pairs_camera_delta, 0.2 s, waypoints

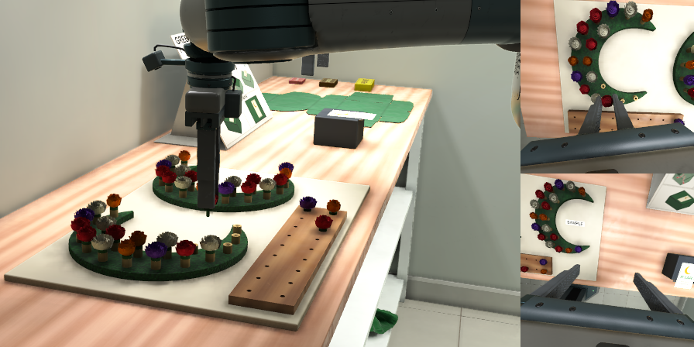R 115 -224 1562, -4 96 28, 29 -26 92, 128. L -77 33 1114, -3 96 28, 9 -28 96, 25. Base. Camera 1317, 4 -96 -28

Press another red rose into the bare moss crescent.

R: position x=+0 y=+0 z=+0 | L: position x=-18 y=+1 z=-7 rotation rx=-0.2 ry=+6.0 rz=+2.2 grip=-25 | base forward=+0 left=+0 turn_left=+0.0
